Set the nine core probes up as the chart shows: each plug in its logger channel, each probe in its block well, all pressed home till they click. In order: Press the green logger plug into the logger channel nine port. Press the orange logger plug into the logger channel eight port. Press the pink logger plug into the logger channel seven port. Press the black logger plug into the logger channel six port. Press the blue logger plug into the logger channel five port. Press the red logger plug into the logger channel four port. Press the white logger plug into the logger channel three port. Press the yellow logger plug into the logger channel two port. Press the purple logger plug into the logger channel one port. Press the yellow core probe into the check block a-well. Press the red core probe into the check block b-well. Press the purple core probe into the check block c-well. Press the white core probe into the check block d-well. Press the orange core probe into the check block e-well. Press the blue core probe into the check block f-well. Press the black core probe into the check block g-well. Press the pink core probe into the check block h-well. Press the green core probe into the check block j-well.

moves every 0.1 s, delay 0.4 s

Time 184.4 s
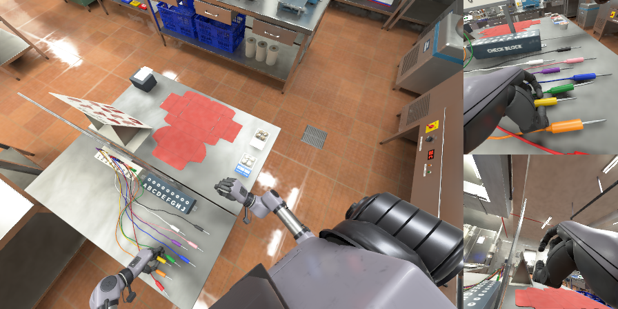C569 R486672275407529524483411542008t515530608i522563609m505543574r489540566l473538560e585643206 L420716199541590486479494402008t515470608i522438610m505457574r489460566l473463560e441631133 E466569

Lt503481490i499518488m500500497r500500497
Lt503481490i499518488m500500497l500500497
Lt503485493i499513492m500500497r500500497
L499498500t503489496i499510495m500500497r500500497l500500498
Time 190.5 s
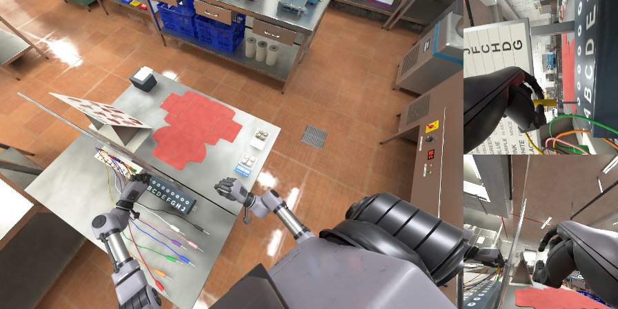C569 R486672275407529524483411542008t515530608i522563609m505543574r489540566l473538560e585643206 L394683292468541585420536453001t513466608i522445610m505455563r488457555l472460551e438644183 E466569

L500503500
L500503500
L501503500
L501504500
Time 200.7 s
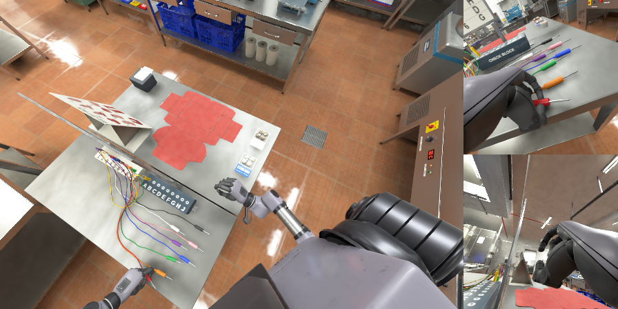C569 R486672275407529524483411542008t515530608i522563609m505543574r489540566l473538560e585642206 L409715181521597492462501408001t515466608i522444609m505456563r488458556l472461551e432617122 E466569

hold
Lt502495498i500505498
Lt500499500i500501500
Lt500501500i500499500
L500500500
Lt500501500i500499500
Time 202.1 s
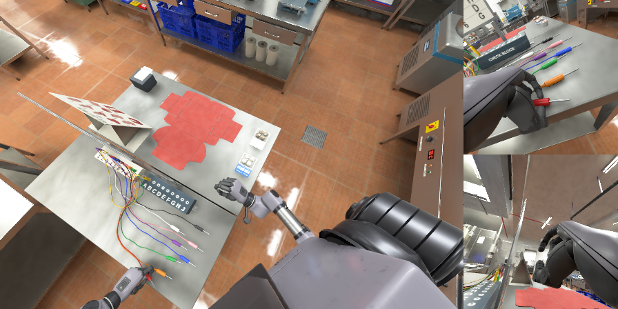C569 R486672275407529524483411542008t515530608i522563609m505543574r489540566l473538560e585643206 L409716182521597492461501408009t514471608i522439609m505455563r488457555l472460551e433618123 E466569

L499491500m500501505r500501503l500501504
L499489500r500500502
L498489500
L495489505499500498500m500500501
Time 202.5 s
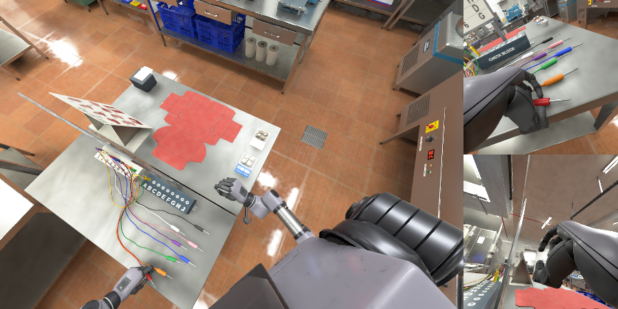C569 R486672275407529524483411542008t515530608i522563609m505543574r489540566l473538560e585643206 L409716182521597492461501408010t515471608i522437610m505455568r489459561l473461555e432618123 E466569

L488487511496501495500
L483488515493502493500
L482493515492503491500
L486497512492503491500
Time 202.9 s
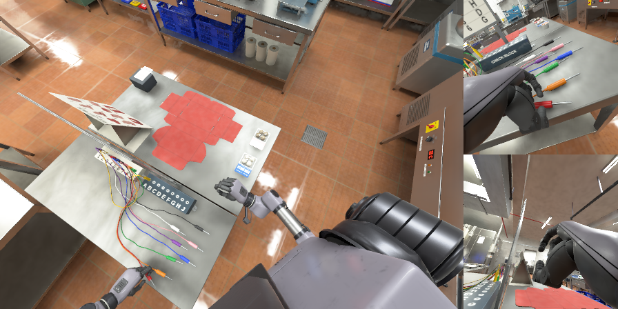C569 R486672275407528524483411542008t515530608i522563609m505543574r489540566l473538560e585643206 L408712182521597492462500408009t515471608i522437610m505456574r489460566l473462559e430613121 E466569

L492500508494503494500
L496501504496502496500
L498502502
hold
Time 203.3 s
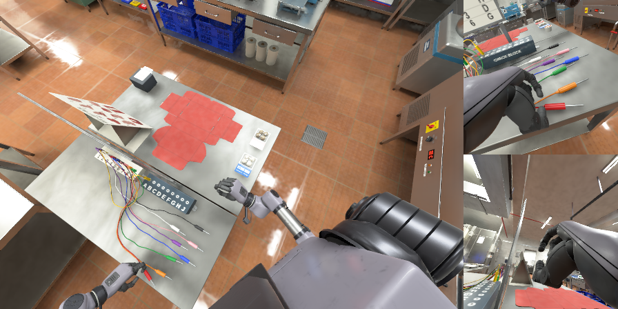C569 R486672275407529524483411542008t515530608i522563609m505543574r489540566l473538560e585642206 L402707187530594483459497409009t515471608i522437610m505456574r489460566l473462560e427619130 E466569

L499501500
hold
hold
hold
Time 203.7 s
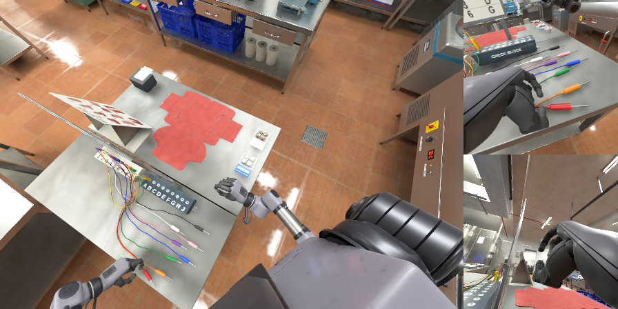C569 R486672275407529524483411542008t515530608i522563609m505543574r489540566l473538560e585642205 L400707189536590477456494410009t515471608i522437610m505456574r489460566l473462560e426625138 E466569

L510507494500505500500
L519513489500509500500
L518515489500507500500
L510514492
L504512495
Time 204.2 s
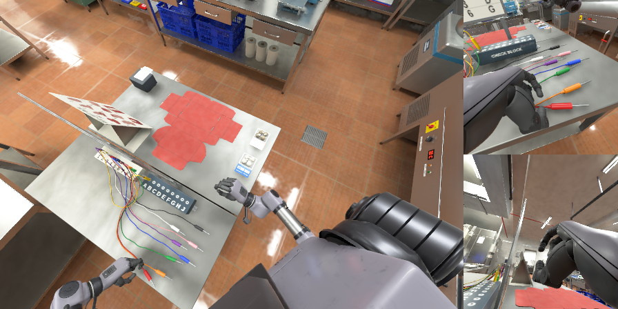C569 R486672275407529524483411542008t515530608i522563609m505543574r489540566l473538560e585643206 L400708189536590477456494410009t515471608i522437610m505456574r489460566l473462560e426625138 E466569

L502509498
L501506499
L500504500
hold
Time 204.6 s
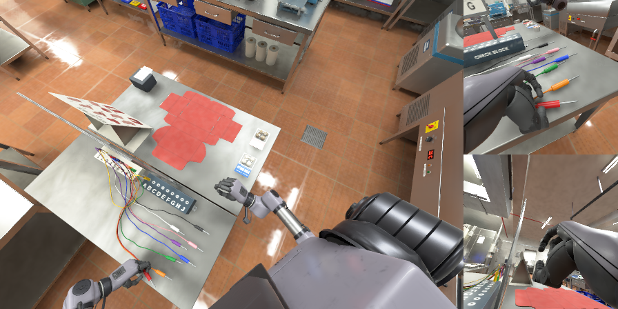C569 R486672275407529524483411542008t515530608i522563609m505543574r489540566l473538560e585642206 L406713185533591474448494415009t515471608i522437610m505456574r489460566l473462560e431628138 E466569

L500501500
hold
hold
Lt500500501
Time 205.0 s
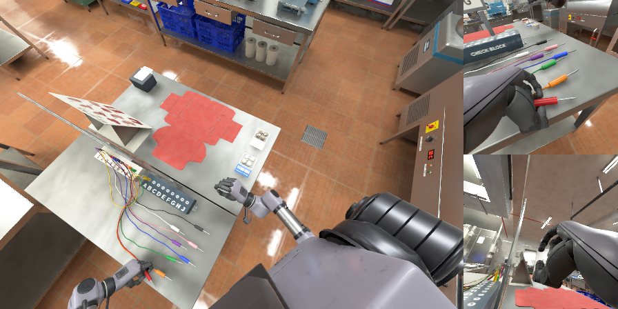C569 R486672275407529524483411542008t515530608i522563609m505543574r489540566l473538560e585642206 L407716184533590474448494415009t515471608i522437610m505456574r489460566l473462560e432630139 E466569

Lt500499501i500502500
Lt500495501i500505500
hold
Lt500496500i500505500
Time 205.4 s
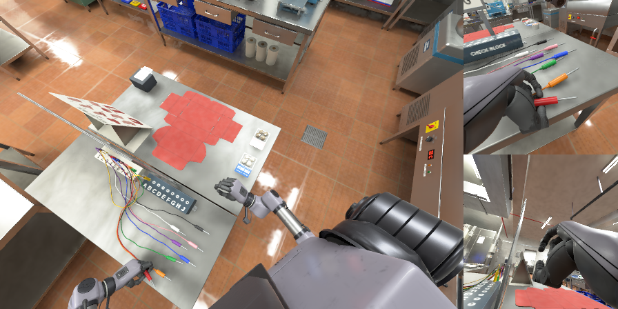C569 R486672275407529524483411542008t515530608i522563609m505543574r489540566l473538560e585642206 L407717184533591474448494415009t515470608i522437610m505456574r489460566l473462560e432630139 E466569

Lt500502500i500501500
Lt500493496i499509495m500500498r500500499l500500499
Lt502483491i499517489m500500497r500500497l500500497
Lt503480489i499519487m500500497
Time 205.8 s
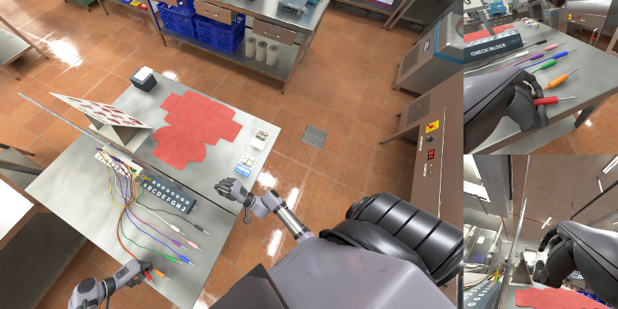C569 R486672275407528524483411542008t515530608i522563609m505543574r489540566l473538560e585643206 L407716184533591474448494415004t516467608i522441610m505456574r489460566l473462560e432630139 E466569

Lt503484493i499514491m500500497r500500497
L499498501t503485493i499513492m500500497r500500497l500500498
L499494502t504483492i499515491m500500497l500500498
L498488505m500500497r500500497l500500498
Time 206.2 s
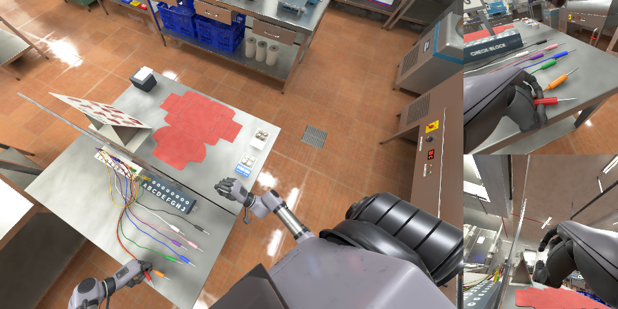C569 R486672275407529524483411542008t515530608i522563609m505543574r489540566l473538560e585643206 L407717184533591474448494415001t515466607i522444609m505456573r489460565l473462558e432630139 E466569

L497482510t504488495i499511494m500500497r500499497l500500498
L496475519t503489496i499510495m500500497l500499498
L497470529502500501500m500500497r500499497l500499498
L497466540507501505500t504489495m500500497r500499498l500499498
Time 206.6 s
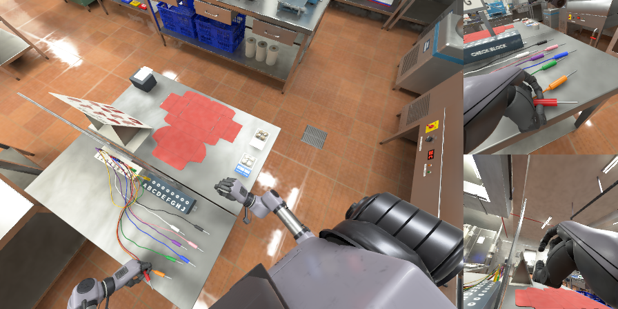C569 R486672275407529524483411542008t515530608i522563609m505543574r489540566l473538560e585642206 L407716184533591474448494415000t513466607i522445608m505456569r489460561l473462556e431630139 E466569

L498466547512502508500t504488494i499511493m500499498
L499469551515502509500r500499499l500499499
L500472554517502510500t504485493i499513492m500499499l500499499
L500474555518503512500t505483491i499515490
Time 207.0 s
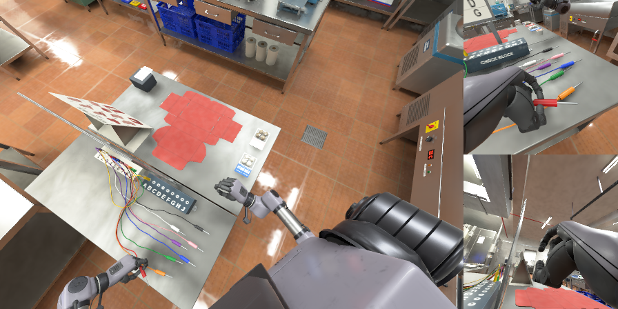C569 R486672275407529524483411542008t515530608i522563609m505543574r489540566l473538560e585642206 L405707190533591474448494415000t513466608i522444609m505456566r488459558l473462553e428627137 E466569

L500477554519503512500t505481489i498517488l500499499
L500480554520503513500t506479488i499519486
L500482554521503513500t506477486i498521484
L501483553522503514500
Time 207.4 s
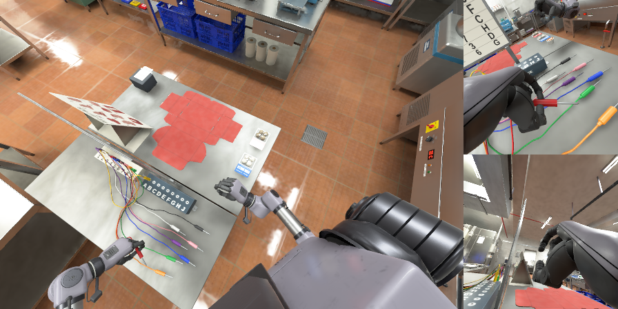C569 R486672275407528524483411542008t515530608i522563609m505543574r489540566l473538560e585643206 L404692215519598493446504416001t513465608i522445609m505455563r488458556l472461551e426625138 E466569

L501485553522503515500t508478487
L501488551522503515500
L500491549523503515500
L500494544523503515500
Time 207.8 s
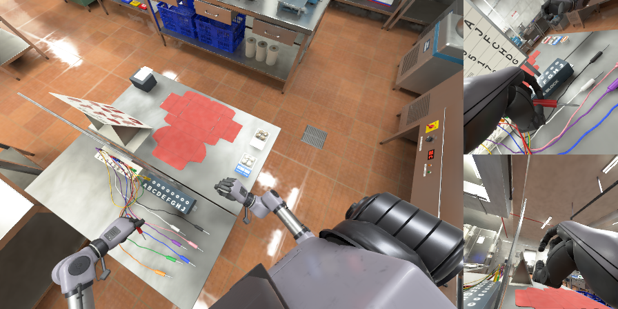C569 R486672275407529524483411542008t515530608i522563609m505543574r489540566l473538560e585642206 L403683239500598521440517422000t512465608i522445609m505455562r488457556l472460550e430633145 E466569

L500496543523503516500
L500499539522503515500
L500502536522503514500
L499505529519503513500
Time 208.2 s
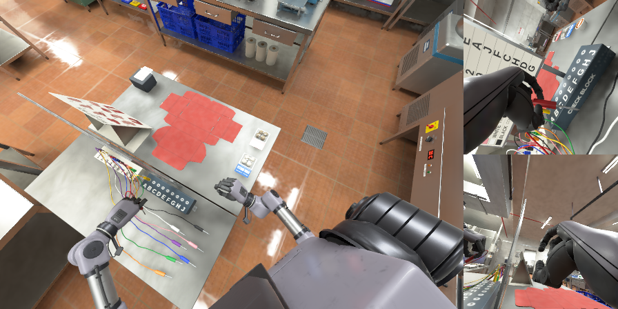C569 R486672275407529524483411542008t515530608i522563609m505543574r489540566l473538560e585642205 L402677262482584551431526432000t511464607i522445609m505455562r488457556l472460550e438642157 E466569

L500507521514502510500
L500509514508502506500t509480489i498519486
L499511509503501502500t509484492i499515490m500500499r500499499
L499509505t508489495i499511493l500499499
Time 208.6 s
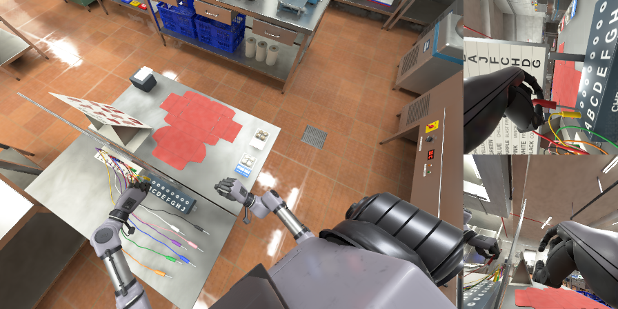C569 R486672275407529524483411542008t515530608i522563609m505543574r489540566l473538560e585642205 L401675279470561574423530444000t511464607i522445609m505455562r488457556l472460550e444646168 E466569

L500506502500500500500t507490496i499510494
hold
Lt505489495m500500501l500501501
hold
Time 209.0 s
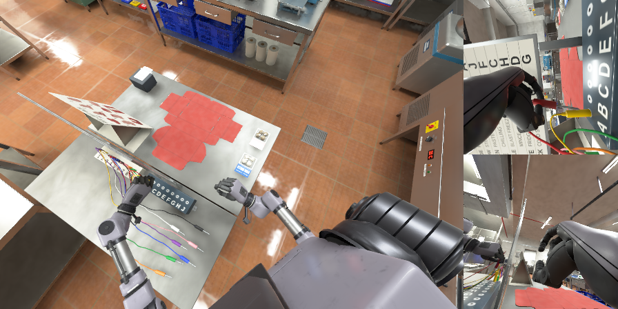C569 R486672275407529524483411542008t515530608i522563609m505543574r489540566l473538560e585642206 L401678288466542584418529451000t511464607i522445609m505455562r488457555l472460550e445647175 E466569

hold
hold
hold
hold
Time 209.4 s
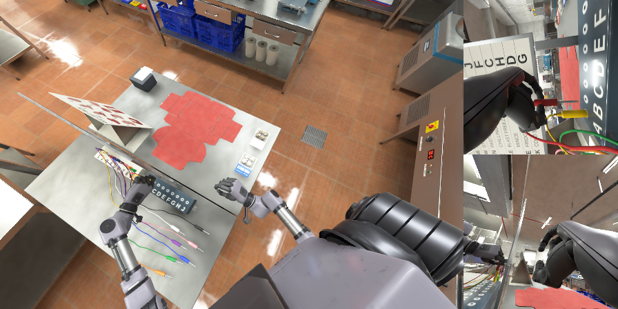C569 R486672275407529524483411542008t515530608i522563609m505543574r489540566l473538560e585643206 L401680289466542584418529452001t514466609i522445609m505455562r488456555l472459550e445647176 E466569

hold
L501503499501500499500
L501505499501500497500
L501505499501500498500
L500504500
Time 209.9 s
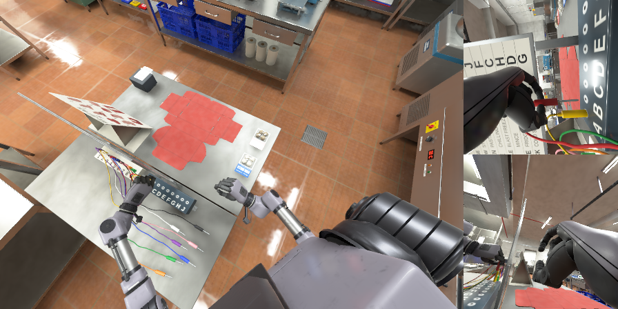C569 R486672275407529524483411542008t515530608i522563609m505543574r489540566l473538560e585643206 L401680289466542584418529451002t515466609i522445609m505455562r488456555l472460551e445647176 E466569

hold
hold
hold
hold
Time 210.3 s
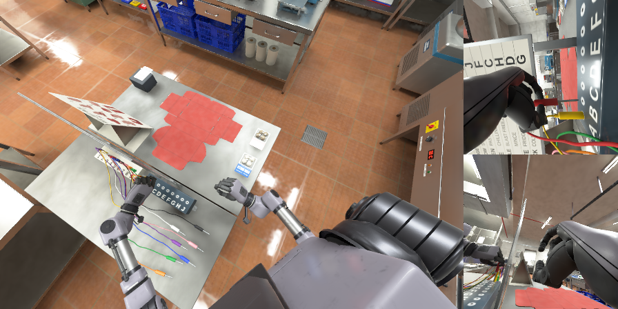C569 R486672275407529524483411542008t515530608i522563609m505543574r489540566l473538560e585643206 L401682288467542584418532452002t515466609i522445609m505455562r488456555l472460551e445647176 E466569

L499500500
L498501500
L498501500t502488494i499510494r500500501
L499501500
L500501500
L500502500
L500502500
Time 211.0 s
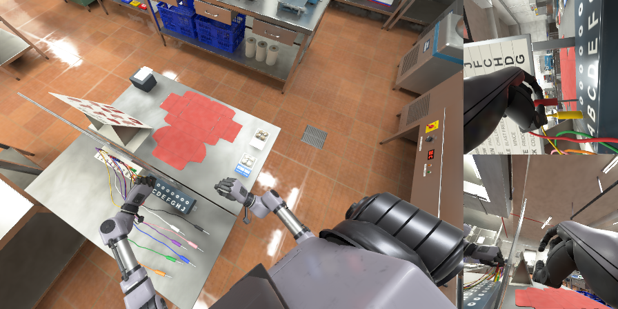C569 R486672275407529524483411542008t515530608i522563609m505543574r489540566l473538560e585643206 L401682288467542584418532452002t515466609i522445609m505455562r488456555l472460551e444647176 E466569

L500502500
L500502500
L500502500
L500503500
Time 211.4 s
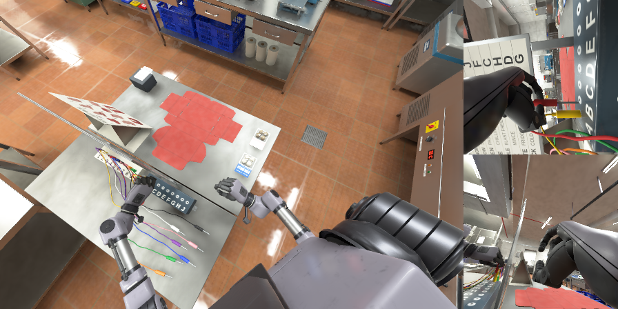C569 R486672275407529524483411542008t515530608i522563609m505543574r489540566l473538560e585643206 L401683288467542584418532452001t513466608i522445609m505455562r488456556l472460551e444647176 E466569

L499500500t505488494i499511493
hold
hold
hold
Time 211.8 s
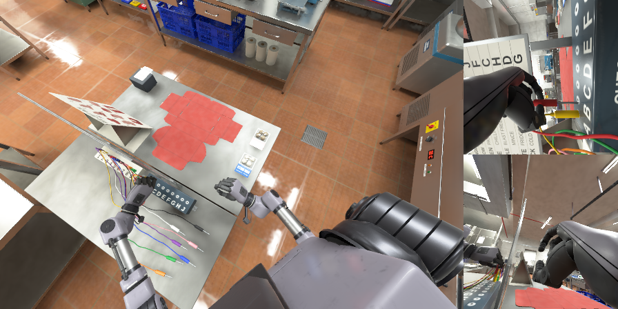C569 R486672275407529524483411542008t515530608i522563609m505543574r489540566l473538560e585642206 L401683288467542585418532452001t513466608i522445609m505455562r488456556l472460551e444647177 E466569

hold
hold
L500499500t504489495i499510494
L500498501500500499500
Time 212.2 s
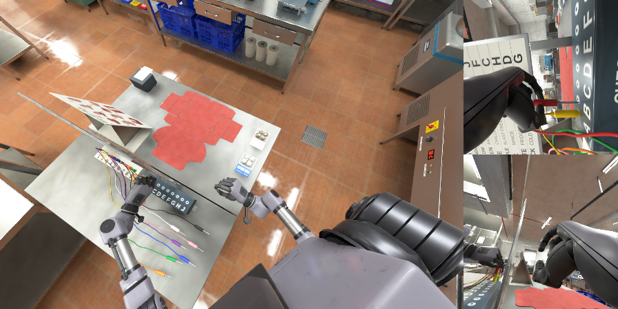C569 R486672275407529524483411542008t515530608i522563609m505543574r489540566l473538560e585643206 L400683288467542584418532452001t513466608i522445609m505455562r488456556l472460551e444647177 E466569

L502498502
L503499504
L503500503
hold
hold
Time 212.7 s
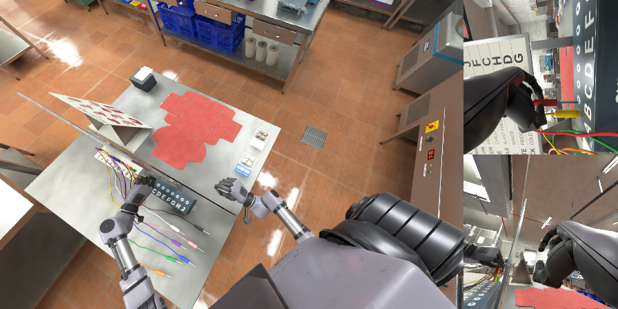C569 R486672275407529524483411542008t515530608i522563609m505543574r489540566l473538560e585642206 L400683288467542584418532452001t514466608i522445609m505455562r488456556l472460551e444647177 E466569

hold
hold
hold
L501500500
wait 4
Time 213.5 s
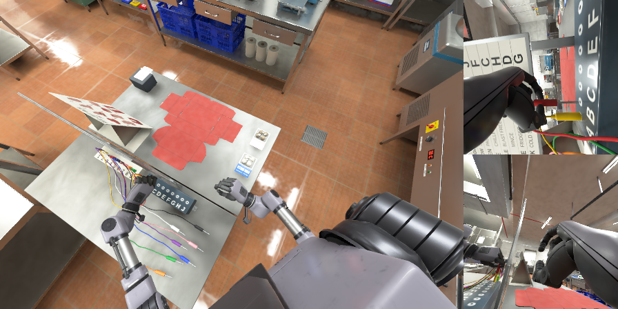C569 R486672275407529524483411542008t515530608i522563609m505543574r489540566l473538560e585643206 L401683289467542584419533452001t514466608i522445609m505455562r488456556l472460551e445647177 E466569

L499500500
hold
L500501500
L500502500
L500502500
L500502500
L500503500
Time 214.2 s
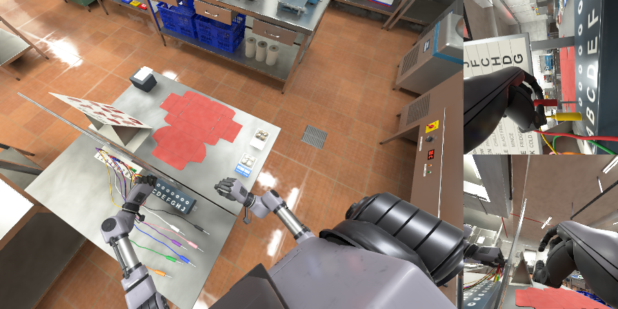C569 R486672275407529524483411542008t515530608i522563609m505543574r489540566l473538560e585643206 L401683290467542584419532452001t514466608i522445609m505455562r488456556l472460551e445647177 E466569

L500503499
L500502499
L499503498
L499503498
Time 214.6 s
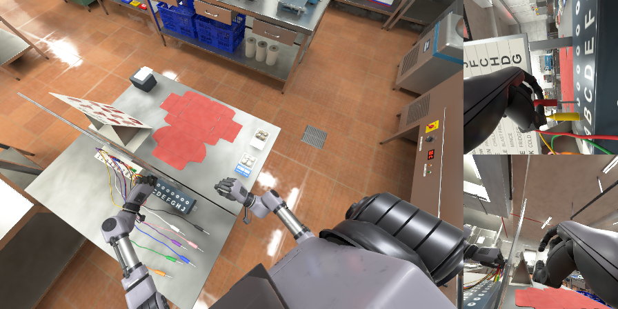C569 R486672275407529524483411542008t515530608i522563609m505543574r489540566l473538560e585643206 L401684289467542584419532452001t513466608i522445609m505455562r488456556l472460551e445647178 E466569

L499503498
L500504499
L500503500
hold
